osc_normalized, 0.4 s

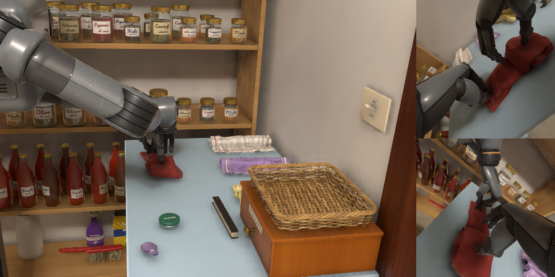R 431 197 54, 2 5 -100, 10 99 5, 49, tips 16 14 124, 27 80 125, 6 80 125, -16 80 121. L 400 314 20, 4 -2 -100, -100 8 -4, 0, tips 16 -44 123, 24 -50 125, 6 -47 125, -13 -47 121. Base. Camera 342 -1144 630, 17 92 -36, 99 -16 4

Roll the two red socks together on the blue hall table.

[0.002, 0.003, 0.032, 0.000, 0.000, 0.000, -0.03, 0.000, 0.000, 0.000, 0.000, 0.000, 0.000, 0.000, 0.000, 0.000, 0.000, 0.000, 0.000, 0.000, 0.000, 0.000, 0.000, 0.000, 0.000, 1.00, 0.000, 0.000, 0.000, 0.000, 0.000, 0.000, 0.000, 0.000, 0.000, 0.000, 0.000, 0.000, 0.000, 0.000, 0.000]
